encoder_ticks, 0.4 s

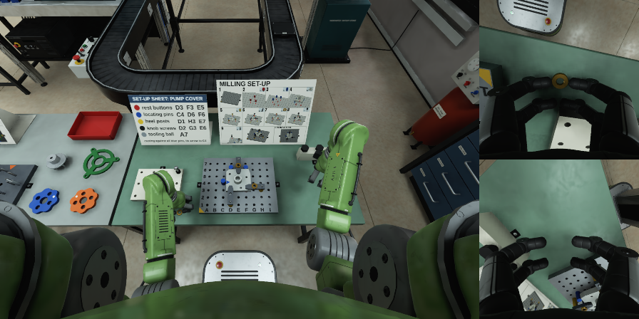R joints 17 -23 60 74 124 143 -43, 427 -302 121, 0 0 -100, -87 50 0, 35, tips 18 -25 131, 18 26 131, -18 25 131, -18 -25 130. L joints 11 -32 32 94 141 117 50, 333 248 -3, 0 0 -100, -18 98 0, 22, tips 18 20 130, 18 -18 130, -18 -10 130, -18 10 130. Torso joints 832. Base. Head 0 60. Camera 98 0 812, 50 0 -87, 0 -100 0
2238,1782,2727,2892,3456,3673,1557,35,18,-25,131,18,26,131,-18,25,131,-18,-25,130,2178,1689,2415,3123,3651,3378,2611,22,18,20,130,18,-18,130,-18,-10,130,-18,10,130,832,0,0,2048,2047,2730

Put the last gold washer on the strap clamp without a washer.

2238,1782,2727,2891,3456,3673,1557,34,18,-25,131,18,26,131,-18,25,131,-18,-25,130,2178,1689,2414,3122,3651,3378,2612,18,18,16,130,18,-15,129,-18,-5,130,-18,5,130,832,0,0,2048,2047,2729
